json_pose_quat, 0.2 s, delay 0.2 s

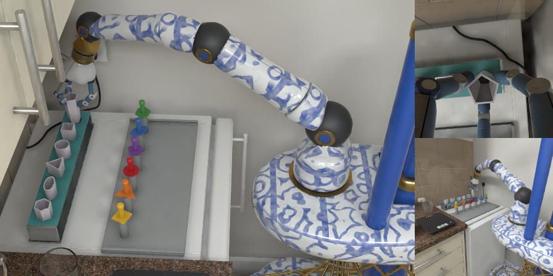R 735 -186 983, 35 -1 -94, -56 -81 -20, 34, tips 0 -23 146, 21 12 146, -23 14 146. Base. Camera 278 1157 2091, 4 -74 -68, -100 -6 0
{"arm": {"position": [0.735, -0.186, 0.983], "rotation": [0.051, -0.935, 0.307, -0.169], "gripper": 0.034, "thumb": [0.000, -0.023, 0.146], "index": [0.021, 0.012, 0.146], "middle": [-0.023, 0.014, 0.146]}, "base": [0.000, 0.000, 0.000]}

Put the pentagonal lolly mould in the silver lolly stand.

{"arm": {"position": [0.734, -0.186, 0.941], "rotation": [0.051, -0.935, 0.307, -0.172], "gripper": 0.019, "thumb": [0.000, -0.021, 0.146], "index": [0.018, 0.012, 0.146], "middle": [-0.018, 0.010, 0.144]}}
